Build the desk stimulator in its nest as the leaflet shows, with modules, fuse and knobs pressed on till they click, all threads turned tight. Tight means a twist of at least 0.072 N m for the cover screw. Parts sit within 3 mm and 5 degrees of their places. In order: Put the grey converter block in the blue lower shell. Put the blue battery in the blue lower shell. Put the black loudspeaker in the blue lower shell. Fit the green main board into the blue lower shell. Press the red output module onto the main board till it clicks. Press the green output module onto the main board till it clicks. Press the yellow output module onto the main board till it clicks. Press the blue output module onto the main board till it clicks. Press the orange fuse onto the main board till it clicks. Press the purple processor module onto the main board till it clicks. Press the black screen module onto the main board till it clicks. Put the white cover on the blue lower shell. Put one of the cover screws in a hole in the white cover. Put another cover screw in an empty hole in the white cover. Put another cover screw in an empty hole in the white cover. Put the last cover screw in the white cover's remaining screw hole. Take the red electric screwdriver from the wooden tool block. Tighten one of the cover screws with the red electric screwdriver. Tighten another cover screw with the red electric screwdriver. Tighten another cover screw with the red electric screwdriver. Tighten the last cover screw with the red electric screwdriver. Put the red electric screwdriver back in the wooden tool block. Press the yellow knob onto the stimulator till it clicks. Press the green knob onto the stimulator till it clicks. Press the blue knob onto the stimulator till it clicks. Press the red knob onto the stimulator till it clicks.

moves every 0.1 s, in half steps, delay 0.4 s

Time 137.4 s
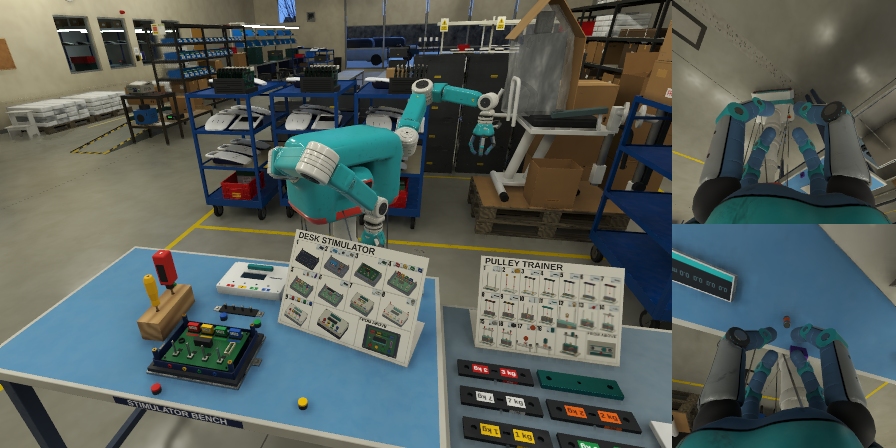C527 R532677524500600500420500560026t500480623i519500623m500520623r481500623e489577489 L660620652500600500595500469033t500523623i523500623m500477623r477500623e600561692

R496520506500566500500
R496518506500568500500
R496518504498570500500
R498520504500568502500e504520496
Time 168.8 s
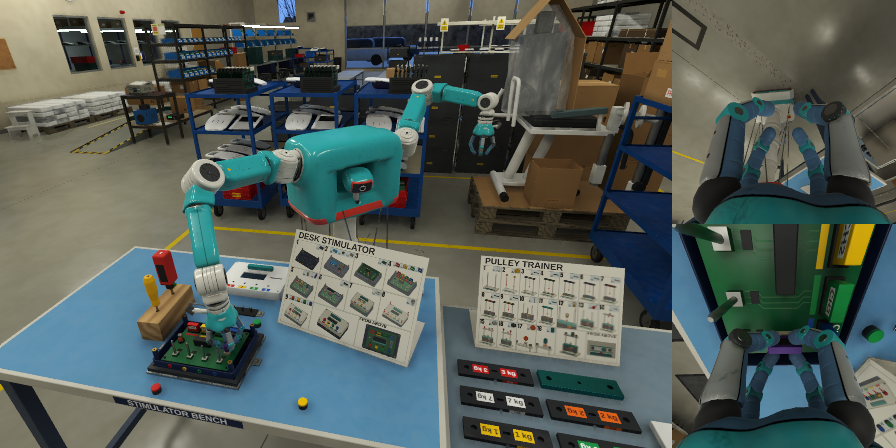C527 R426686438504600501584496554021t500484622i517500622m500518622r483500622e409589493 L660620652500600500595500469033t500523623i523500623m500477623r477500623e600562692

R500466502
R500454502
R500452500
R500468500
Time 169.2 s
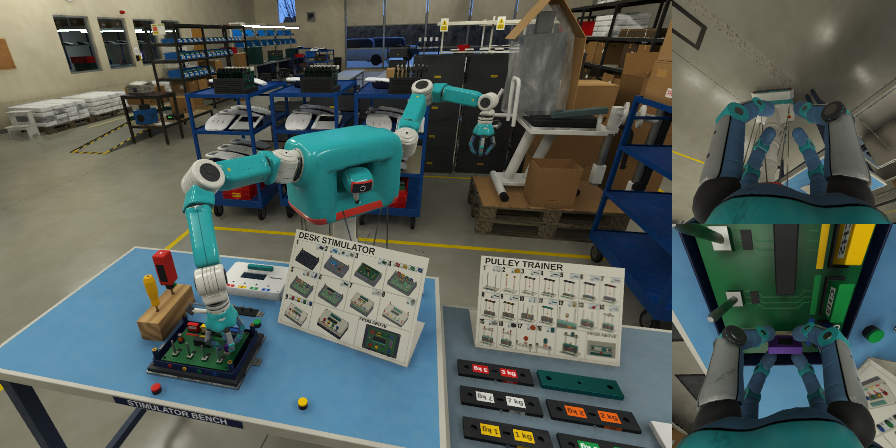C527 R425686438504600501584496554030t500478623i521500623m500522623r478500623e409589493 L660620652500600500595500469033t500523623i523500623m500477623r477500623e600562692

hold
hold
hold
hold
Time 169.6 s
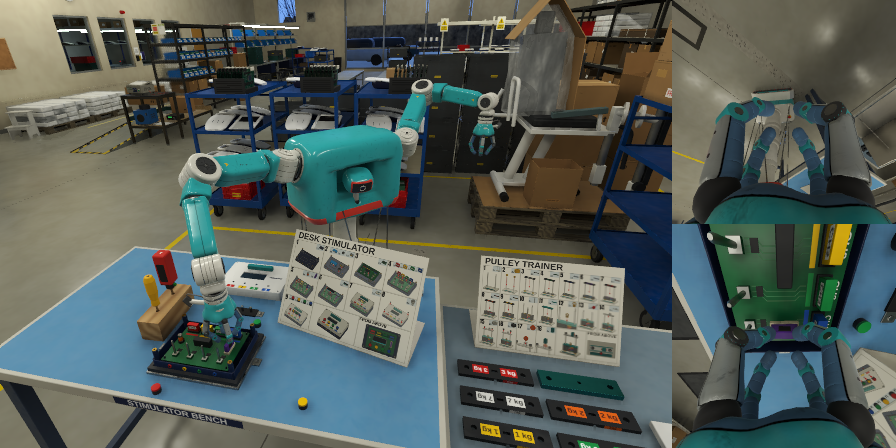C527 R425678438504600501584496554030t500479623i522500623m500521623r478500623e406585496 L660620652500600499595500469033t500523623i523500623m500477623r477500623e600562692

R516466507500498500500t500496500i504500500m500504500r496500500
R537434514500496500500t500487500i513500500m500513500r488500500
R565416526500490500500t500480500i520500500m500521500r480500500
R586414537500482500500t500481500i520500500m500520500r480500500
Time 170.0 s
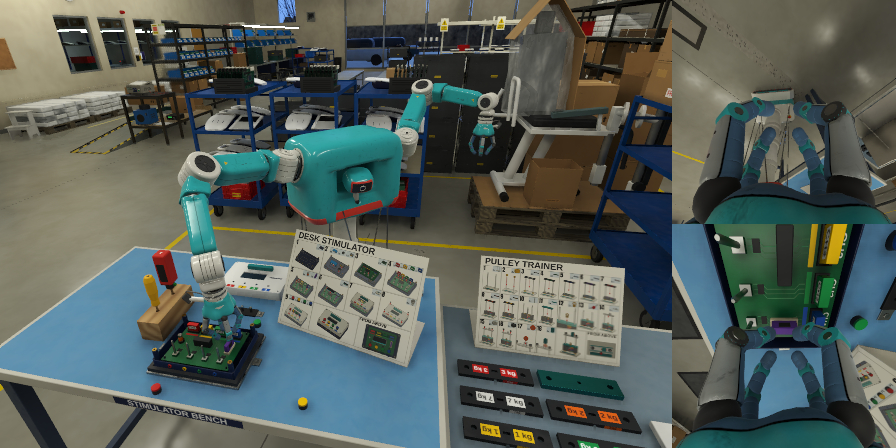C527 R425677438504600501584496554029t500479623i522500623m500521623r478500623e406585496 L660620652500600500595500469033t500523623i523500623m500477623r477500623e600562692

R597416544500476500500
R599420548500472500500
R599424552500470500500
R599424556500468500500e520472493
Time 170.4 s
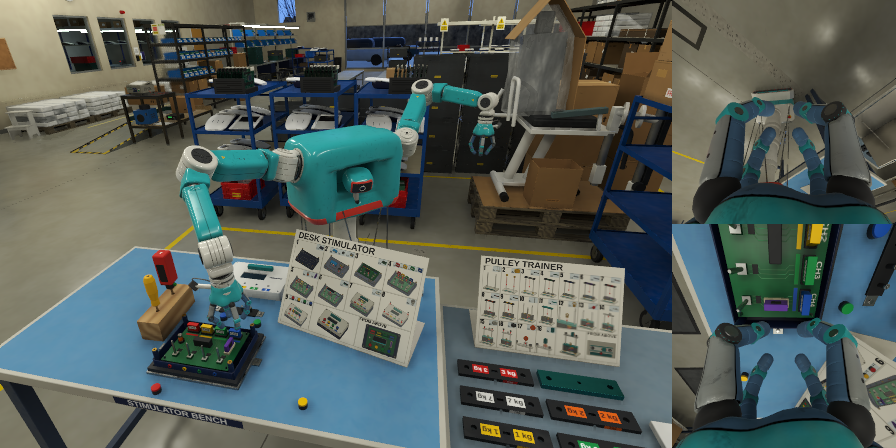C527 R433665441504600501582496557051t500467623i531500623m500531623r469500624e404580500 L660620652500600500595500469033t500523623i523500623m500477623r477500623e600562692

R594424562500468500500e525470492
R592424566500470500500e527470492
R586422569500470500500
R582422575500470500500
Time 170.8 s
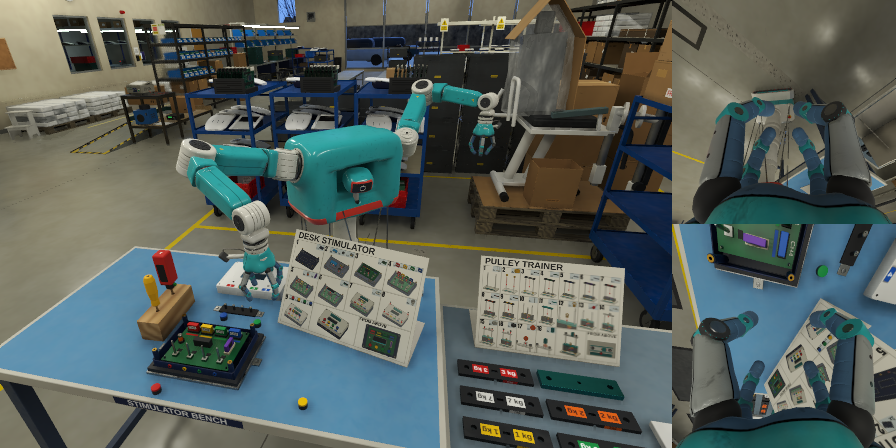C527 R455648451503600501569497572075t500456623i544500623m500544623r456500623e405575501 L660620652500600500595500469033t500523623i523500623m500477623r477500623e600562692

R577424583500470500500
R575428589500468500500
R574440595500468500500e551458493
R576456597500470500500e563456492
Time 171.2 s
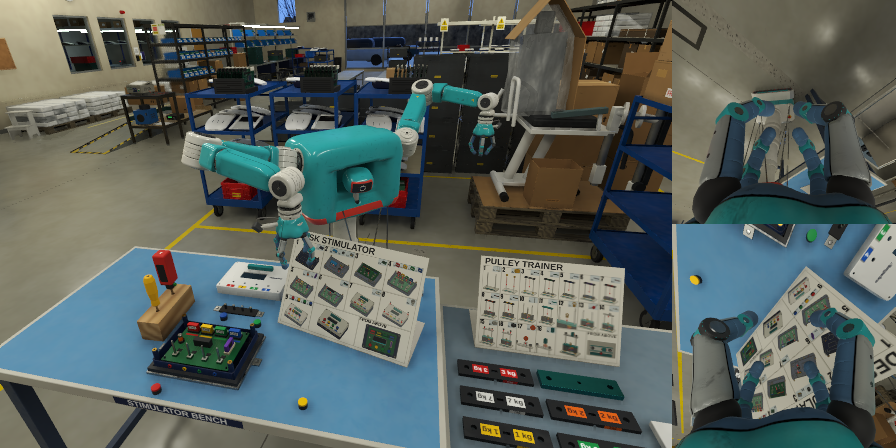C527 R475631465503600500550498587076t500455623i545500623m500545623r455500623e411569499 L660620652500600500595500469033t500523623i523500623m500477623r477500623e600562692

R585490591500470500500e581464485
R595524582502470500500e602476476
R600552564502470500500e616490473
R601570548500470498500
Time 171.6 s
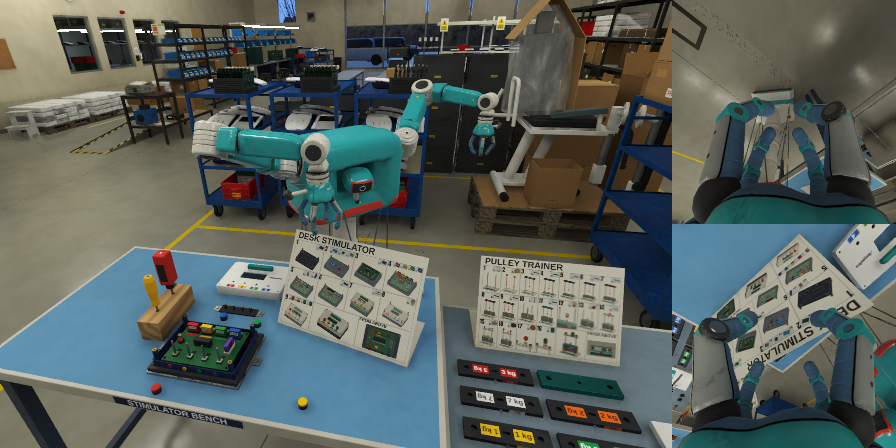C527 R492617485502600500528499596076t500455623i545500623m500545623r455500623e420561497 L660620652500600500595500469033t500523623i523500623m500477623r477500623e600562692

R598582536500470498500
R596588528500470498500
R593592522500470500500
R591596516500468500500
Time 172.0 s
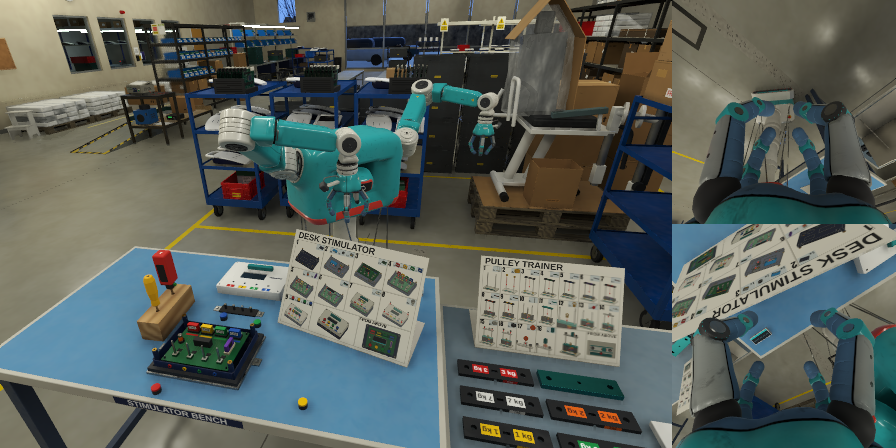C527 R513620502501600500505499600076t500455623i545500623m500545623r455500623e442555492 L660620652500600500595500470033t500523623i523500623m500477623r477500623e600562692

R589600514498468498500
R585604511498470498500
R578608509498472498500e593578518
R572610506500472498500
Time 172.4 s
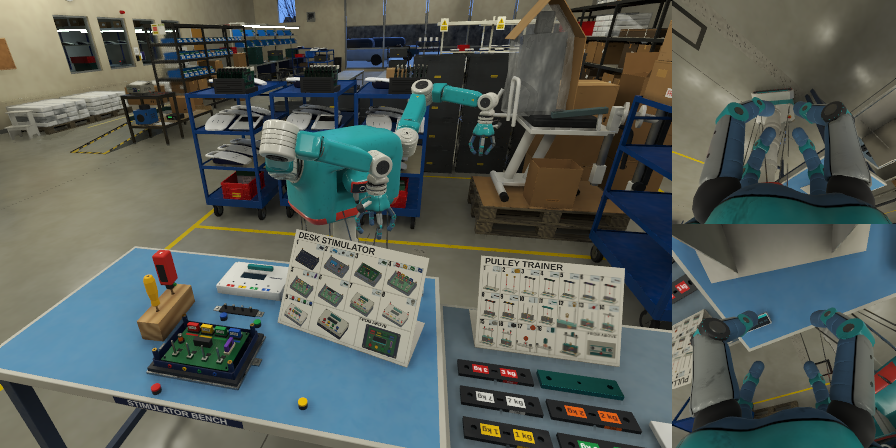C527 R534640509500600501482499598076t500455623i545500623m500545623r455500623e469563488 L660620652500600500595500470033t500523623i523500623m500477623r477500623e600562692

R558610504500478498500
R542606501498486498500
R528586498498492498500
R516562499
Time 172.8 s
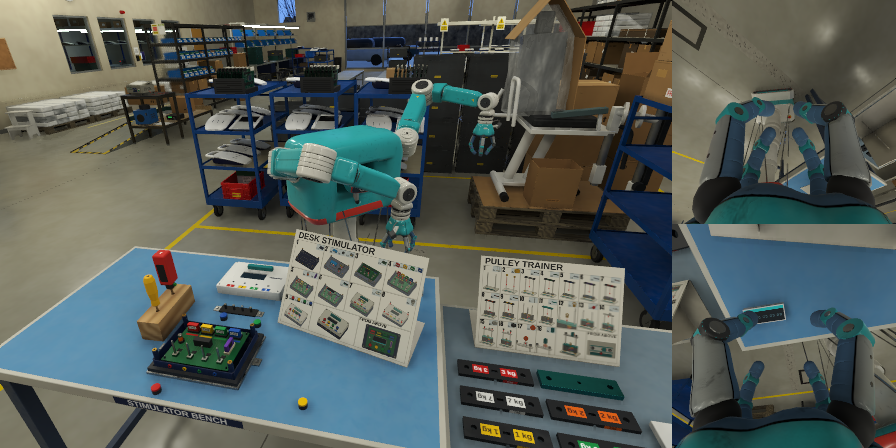C527 R553663511500600500460500592076t500455623i545500623m500545623r455500623e491579490 L660620652500600500595500470033t500523623i523500623m500477623r477500623e600562692

R508532498
R502512498
hold
hold
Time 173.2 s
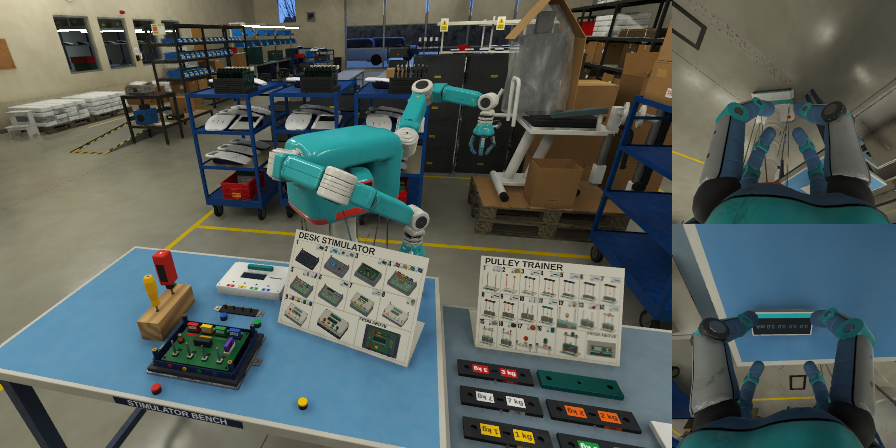C527 R564685512500600501449499586076t500455623i545500623m500545623r455500623e503596494 L660620652500600500595500469033t500523623i523500623m500477623r477500623e600562692

hold
R496518502500498502500
R494538504
R496540504
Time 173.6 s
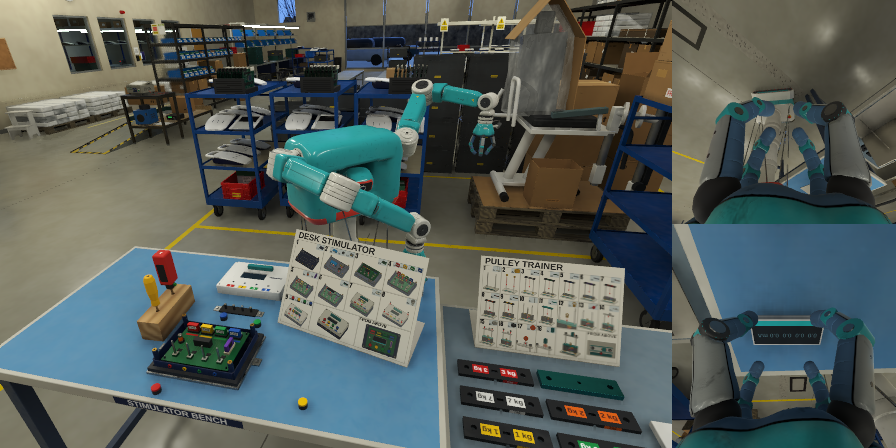C527 R565690512501600500449500586076t500455623i545500623m500545623r455500623e504600495 L660620652500600500595500470033t500523623i523500623m500477623r477500623e600562692

R498530502
R498518502498500500500
hold
hold
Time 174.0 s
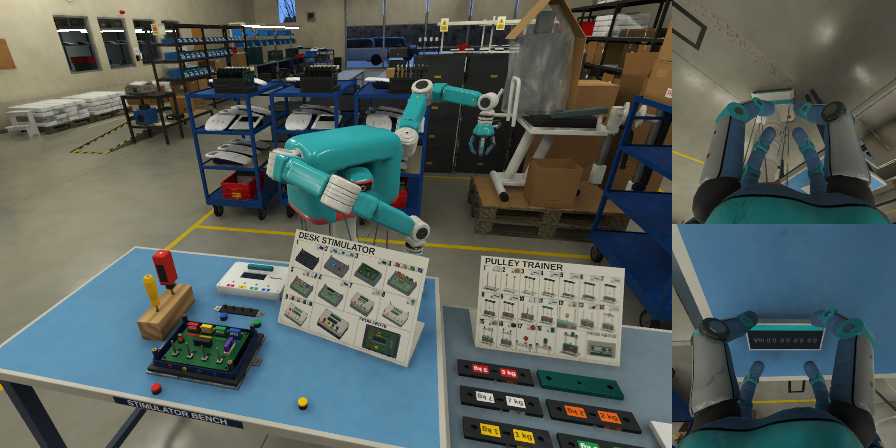C527 R564694512500600500448499586076t500455623i545500623m500545623r455500623e505603496 L660620652500600499595500470033t500523623i523500623m500477623r477500623e600562692

R500498500
hold
hold
Rt500504500i496500500m500496500r504500500
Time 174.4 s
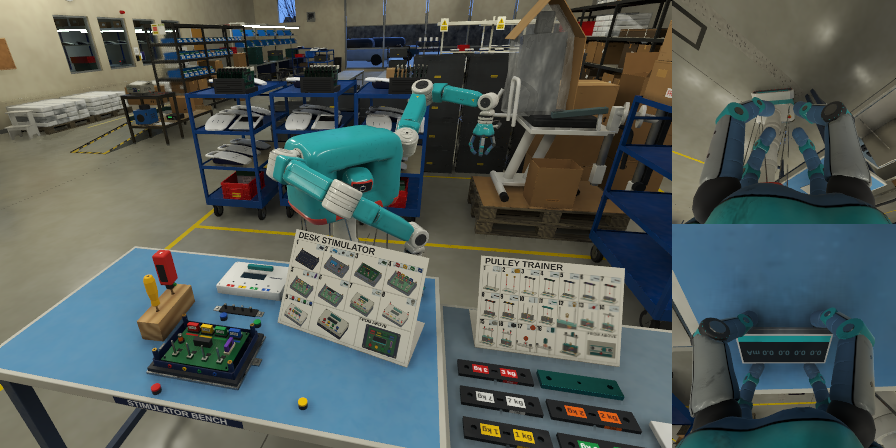C527 R564699512500600500448500586076t500455623i545500623m500545623r455500623e505606497 L660620652500600500595500469033t500523623i523500623m500477623r477500623e600562692

Rt500512500i488500500m500488500r512500500
Rt500512500i488500500m500488500
Rt500504499i493500499m500493499r507500499
Rt500516494i477500492m500477492r524500492
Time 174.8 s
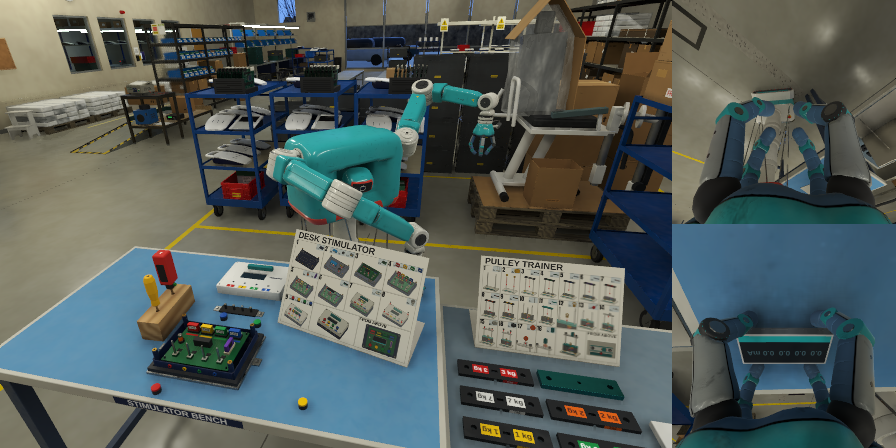C527 R564699512500600500448500586076t500455623i545500623m500545623r455500623e505606497 L660620652500600500595500469033t500523623i523500623m500477623r477500623e600562692

Rt500529487i461500480m500460480r540500480
Rt500535481i454500470m500453470r546500470
Rt500534482i455500472m500455471r545500471
R500492502t500532484i457500474m500456474r543500474
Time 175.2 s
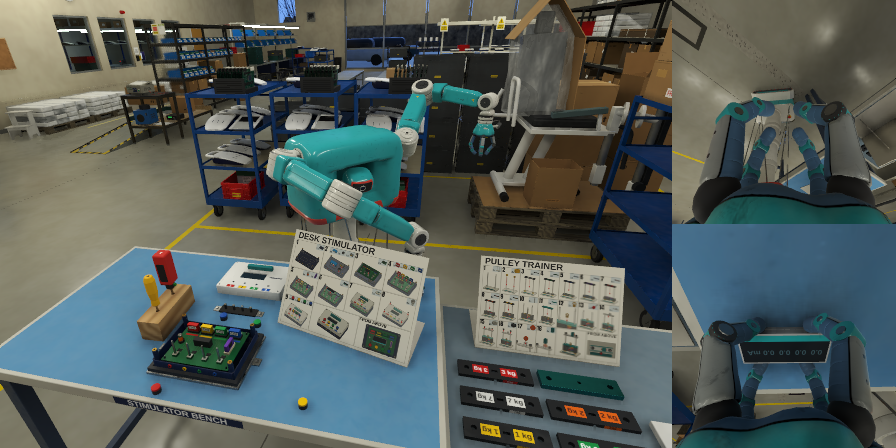C527 R564699512500600500448500586058t500465623i536500623m500536623r463500624e505606497 L660620652500600500595500469033t500523623i523500623m500477623r477500623e600562692

R496462502t500530485i458500475m500457475r542500475
R490428501i459500476m500458476r541500476
R474400502t500529486i459500477m500459476r541500477
R457386507i460500478m500459477
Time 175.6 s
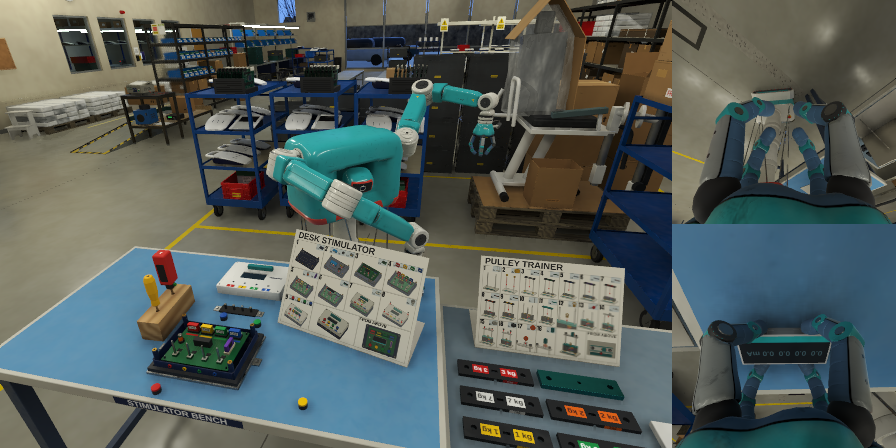C527 R564699512500600500448500586052t500468622i533500622m500533622r467500622e505606497 L660620652500600500595500469033t500523623i523500623m500477623r477500623e600562692

R441386508t500528487m500460477r540500478
R427390510
R417396509e425414481
R413400509e417420487
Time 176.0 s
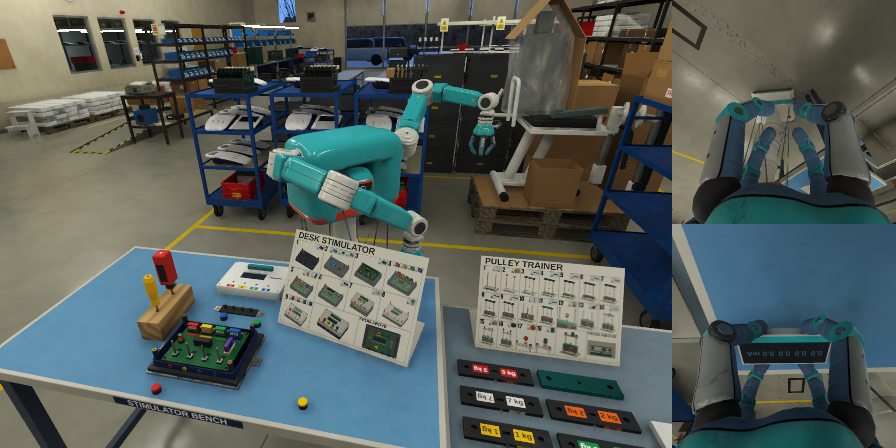C527 R561686512500600499448500586052t500468622i533500622m500533622r467500622e502596493 L660620652500600500595500469033t500523623i523500623m500477623r477500623e600562692

R412402505502498502500e406428490
R408404498
R408404490
R411406482
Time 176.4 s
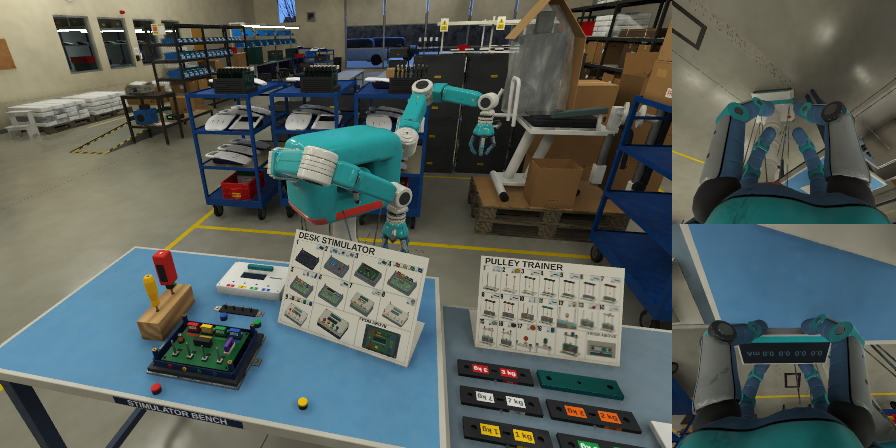C527 R546662514500600499448501586052t500468622i533500622m500533622r467500622e487576488 L660620652500600500595500469033t500523623i523500623m500477623r477500623e600562692

R414408469
R415412457
R414424441
R414438425500500500500
